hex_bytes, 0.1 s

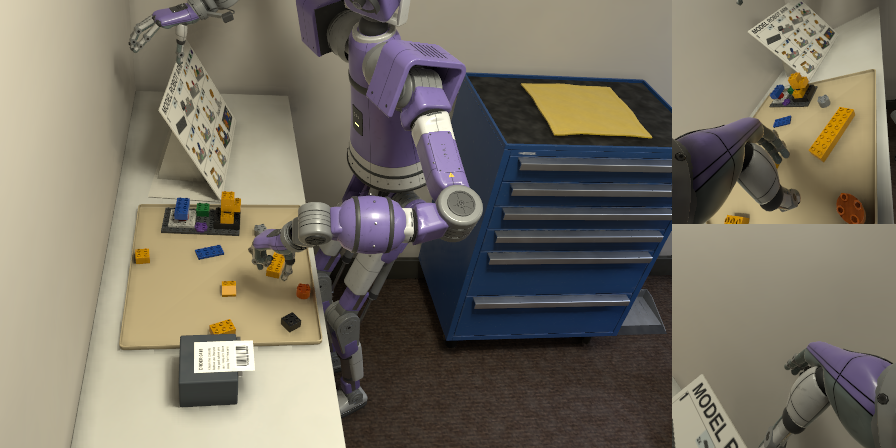R -356 784 1610, -35 92 -19, -82 -39 -42, 96, tips 15 -12 123, 21 106 124, 4 106 125, -13 107 122. L -26 1048 1149, 0 100 0, 82 0 -57, 45, tips 15 -16 124, 24 -77 125, 7 -77 125, -10 -40 66. Base. Camera 1990, 7 62 78, 99 -11 0

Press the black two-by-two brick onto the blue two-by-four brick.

8008008008008008000008008008008008008008008008008008008007998FE82D7F88058A086F800800800800800800800800800800800800800800800
